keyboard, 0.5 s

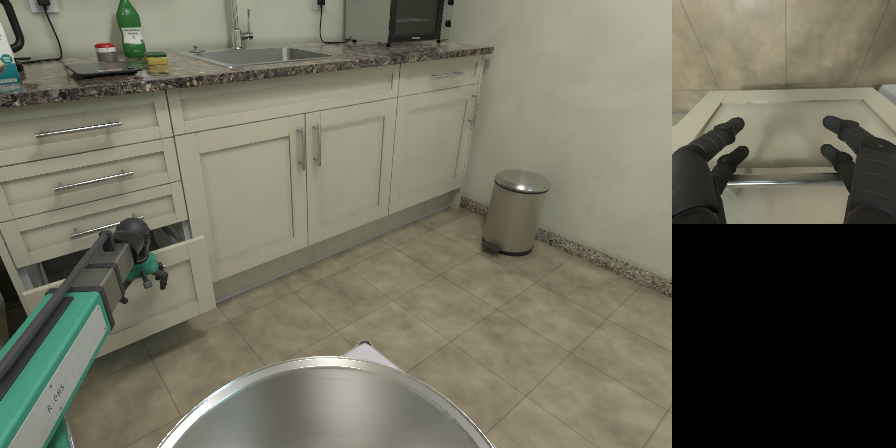R -550 742 960, -23 93 30, -79 0 -62, 87, tips 19 -52 147, 18 51 147, -18 52 147, -18 -51 147. Camera 1119, 1 48 88, 100 -1 0

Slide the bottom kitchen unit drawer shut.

> a46 r5 w57 i2 j2 x1
